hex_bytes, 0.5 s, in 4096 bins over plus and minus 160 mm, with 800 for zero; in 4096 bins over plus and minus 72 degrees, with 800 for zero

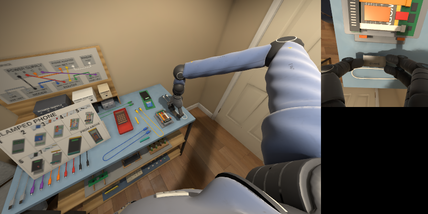R 117 661 581, 0 100 2, -50 -2 87, 49, tips 0 -36 161, 15 35 163, -15 35 162. Base. Head -15 45. Camera 696, 0 71 70, 100 0 0

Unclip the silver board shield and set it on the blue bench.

7F67F091A8078027F9C6F800800800800800800800800800800800800800800
